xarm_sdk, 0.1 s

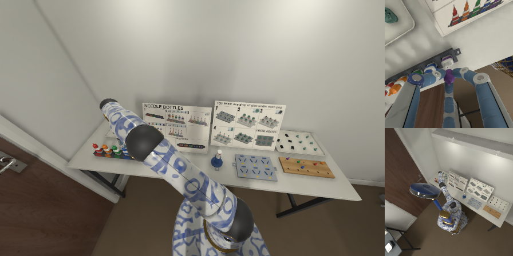R 506 383 923, -2 -1 -100, -96 -29 3, 17, tips 0 -16 146, 15 7 146, -15 9 146. Base. Camera 18 136 1508, 67 -14 -73, -20 -98 0
arm.set_servo_cartesian([506.0, 382.6, 922.8, 178.4, -0.4, -73.4])
arm.set_gripper_position(101)
arm.move_thumb(0.0, -15.6, 146.5)
arm.move_index(15.1, 7.4, 146.2)
arm.move_middle(-14.6, 8.7, 146.1)
base.move(0.0, 0.0, 0.0)

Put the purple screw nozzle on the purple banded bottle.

arm.set_servo_cartesian([510.7, 390.2, 916.5, 178.7, 0.2, -72.7])
arm.set_gripper_position(11)
arm.move_thumb(0.0, -10.0, 144.1)
arm.move_index(6.4, 3.1, 142.2)
arm.move_middle(-7.1, 3.8, 142.6)
base.move(0.1, 0.2, 0.0)
